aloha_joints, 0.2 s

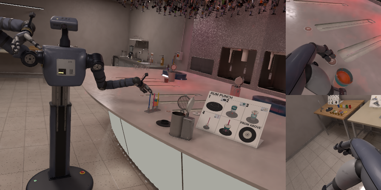R joints 2 124 40 138 -98 72 -27, 447 -236 487, 71 43 -56, 48 -87 -7, 96, tips 15 -12 123, 21 106 124, 4 106 125, -13 107 122, -28 104 102. L joints -43 19 73 112 -4 -80 127, 6 771 129, 25 72 -64, 95 -33 1, 73, tips 15 -2 124, 23 -91 125, 6 -91 125, -10 -40 66, -21 -39 60. Torso joints 792. Base. Camera 1778 -263 584, -86 46 -23, 45 89 10
[-0.755, 0.334, 1.283, 1.954, -0.068, -1.394, 2.214, 0.76, 0.015, -0.002, 0.124, 0.023, -0.091, 0.125, 0.006, -0.091, 0.125, -0.010, -0.040, 0.066, -0.021, -0.039, 0.060, 0.030, 2.167, 0.691, 2.401, -1.714, 1.253, -0.466, 1.00, 0.015, -0.012, 0.123, 0.021, 0.106, 0.124, 0.004, 0.106, 0.125, -0.013, 0.107, 0.122, -0.028, 0.104, 0.102, 0.792, 0.000, 0.000, 0.000]

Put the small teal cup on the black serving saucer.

[-0.740, 0.323, 1.263, 1.913, -0.099, -1.394, 2.238, 0.76, 0.015, -0.003, 0.124, 0.024, -0.090, 0.125, 0.006, -0.091, 0.125, -0.010, -0.041, 0.066, -0.022, -0.039, 0.059, 0.030, 2.167, 0.691, 2.400, -1.713, 1.253, -0.467, 1.00, 0.015, -0.012, 0.123, 0.021, 0.106, 0.124, 0.004, 0.106, 0.125, -0.013, 0.107, 0.122, -0.028, 0.104, 0.102, 0.792, 0.000, 0.000, 0.000]
